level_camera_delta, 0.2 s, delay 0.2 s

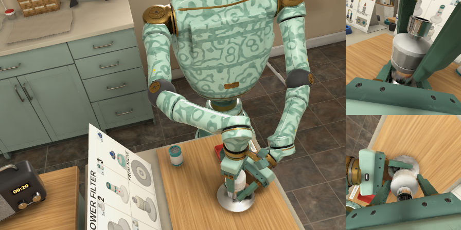R 80 835 613, -1 100 0, -51 -1 -86, 71. L 73 890 610, -78 36 -50, -54 0 84, 54. Base. Camera 947, -9 67 74, 99 14 0

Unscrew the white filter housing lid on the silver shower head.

R500500501500513500500 L500499500500500500490 B500500500
